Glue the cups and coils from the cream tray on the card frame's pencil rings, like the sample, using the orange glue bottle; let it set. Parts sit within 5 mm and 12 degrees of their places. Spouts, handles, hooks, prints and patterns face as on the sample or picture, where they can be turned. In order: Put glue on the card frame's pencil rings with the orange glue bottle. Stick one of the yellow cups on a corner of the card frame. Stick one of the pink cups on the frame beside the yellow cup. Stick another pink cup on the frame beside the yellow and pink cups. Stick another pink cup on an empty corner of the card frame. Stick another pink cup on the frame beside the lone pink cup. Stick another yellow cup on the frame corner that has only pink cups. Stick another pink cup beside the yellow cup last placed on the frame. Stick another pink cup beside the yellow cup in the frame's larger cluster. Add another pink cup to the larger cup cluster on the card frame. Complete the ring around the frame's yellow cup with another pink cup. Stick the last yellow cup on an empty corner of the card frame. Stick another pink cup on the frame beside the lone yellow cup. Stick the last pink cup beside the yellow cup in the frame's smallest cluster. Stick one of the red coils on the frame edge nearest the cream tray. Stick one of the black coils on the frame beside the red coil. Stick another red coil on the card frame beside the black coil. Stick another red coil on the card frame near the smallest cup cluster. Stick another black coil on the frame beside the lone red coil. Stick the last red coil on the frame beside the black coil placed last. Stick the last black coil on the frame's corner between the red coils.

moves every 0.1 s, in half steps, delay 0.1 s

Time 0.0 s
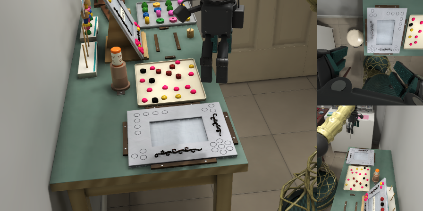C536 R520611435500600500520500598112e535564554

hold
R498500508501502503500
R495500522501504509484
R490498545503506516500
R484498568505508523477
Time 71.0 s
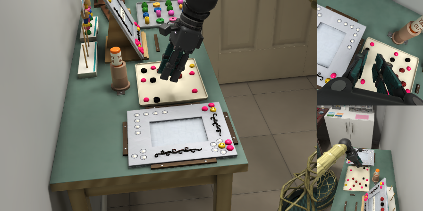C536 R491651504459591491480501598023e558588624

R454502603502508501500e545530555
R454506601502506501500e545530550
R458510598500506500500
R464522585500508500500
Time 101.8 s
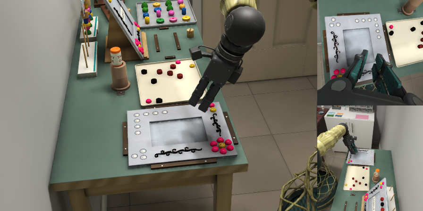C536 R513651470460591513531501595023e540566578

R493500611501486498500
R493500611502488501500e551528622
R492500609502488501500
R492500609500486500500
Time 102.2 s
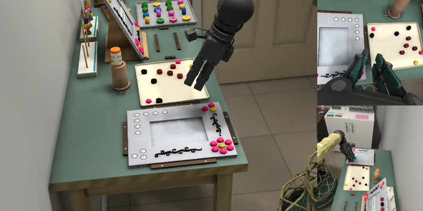C536 R512651494458591509522500598023e551572605

R494500609500486500500
R493500611502486501500e580544610
R492500609503486499500e582550603
R492506609501488498500e586554597
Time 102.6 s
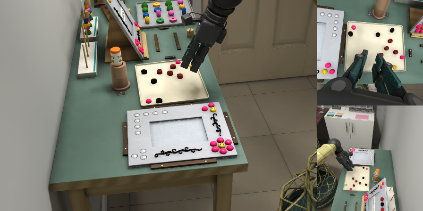C536 R510651518458591504511500599023e568581629

R495512606500488500500e587554587
R496524591502486501500e577554574
R496534570502486501500
R495536541500490500500
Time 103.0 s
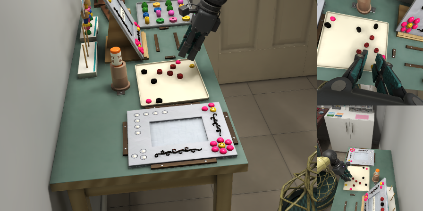C536 R509656537458591500500500600023e585593645

R498530518500494500500
R499518504
hold
hold
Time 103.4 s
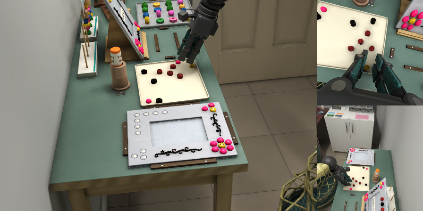C536 R508661540458591499498500600023e587596648

hold
hold
hold
R501498498
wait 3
R500508500
R502518501
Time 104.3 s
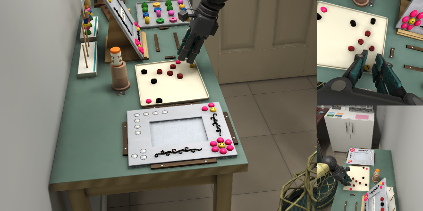C536 R508661540458591499498500600023e586596647

R502520501
R501518498
R501514498
R501510498
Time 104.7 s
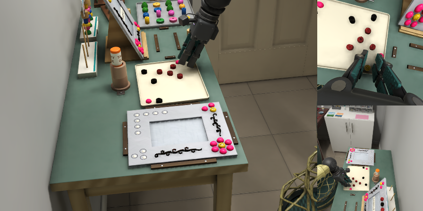C536 R508665540458591499498500600023e586598648

R500506500
hold
R498502499500498500490
hold
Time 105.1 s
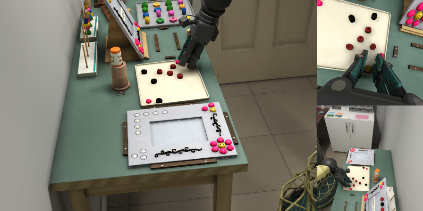C536 R508665540458591499497500600020e586598648

R500502500500500500500
hold
R501502498
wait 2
R501490498
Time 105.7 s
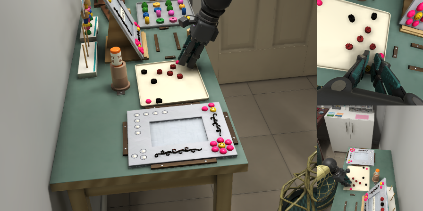C536 R508666540457591499497500600015e586598648

R499474496
R495452488500498500500e498482493
R492442474500496500500e487474483
R482448446500494500500e459464464
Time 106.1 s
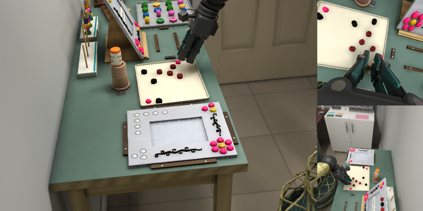C536 R508657537458591498496500600015e585594646

R472462417500492500500e432458444
R465478400500490500500e417462431
R466490398500490500500e415468426
R468496399500490500500e417476425
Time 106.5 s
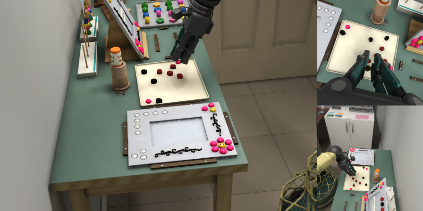C536 R501651518458591496489500599015e569586632

R466498398500490500500e420480421
R466500396499490502500e425484419
R466500396499490502500e429488420
R466500396497490501500
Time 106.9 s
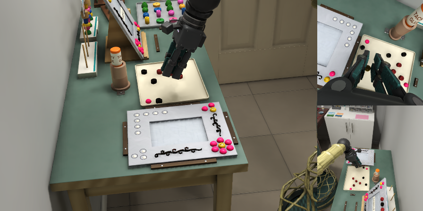C536 R494651496459591493482499598015e552582614

R466500398498490499500
R466500398500490500500
R466500396499488502500
R466500396499488502500e448506416
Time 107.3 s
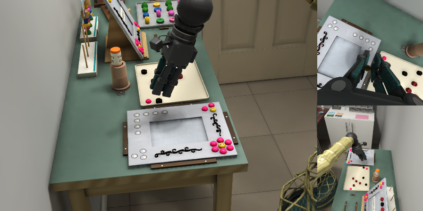C536 R487651474460591490475499597015e539580595

R466500398497490501500
R465500400497490501500
R466500398499490502500
R468504399499490502500
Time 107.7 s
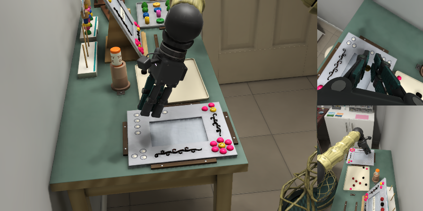C536 R480651452460591487468500595015e530581575

R467510403499490502500
R470520417499490502500e469528427
R477528434499490502500
R486530460497492501500
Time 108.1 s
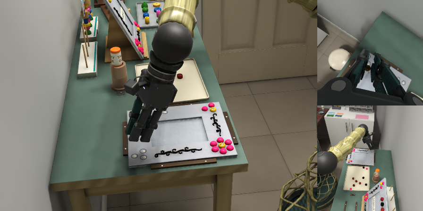C536 R474656433461591484461499592015e523586559

R493526483
R499516497499498502500
R500504500500498500500
R500500500
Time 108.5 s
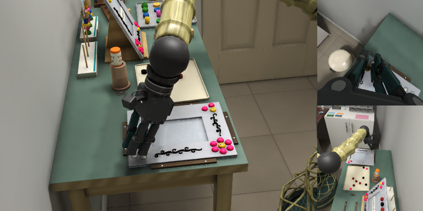C536 R473659431462591483459500591015e522588557

hold
hold
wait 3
R501500503
hold
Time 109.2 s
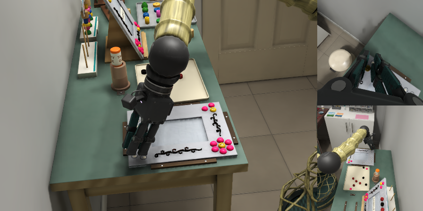C536 R473659431462591483458500591015e522588557

hold
hold
R499508497
R499516497
R498520499
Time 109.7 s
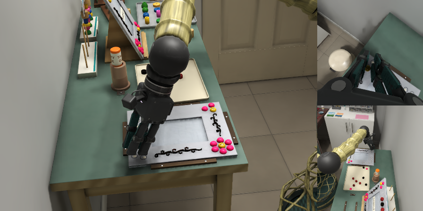C536 R473660431462591483458500591015e522589557

R500518500
R502512501
R502508501
R500504500
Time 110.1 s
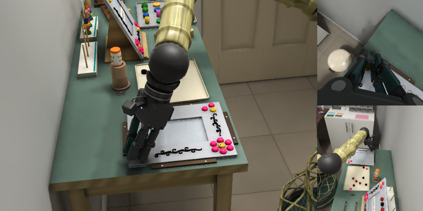C536 R473664431462591483458500591015e521590557

R500502500500500500505
hold
hold
hold
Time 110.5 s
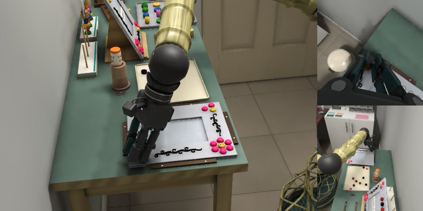C536 R473664431462591483458500591020e521591557

R501498498
R501488498
R499476502
R500460513499506502500
R501450530499514504500
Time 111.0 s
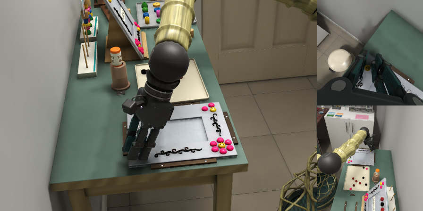C536 R473661431462591483459500591020e522588558

R502454558498522508500
R504464583497528510500
R504478598497532510500e532470569
R504488602499532510500e531478567
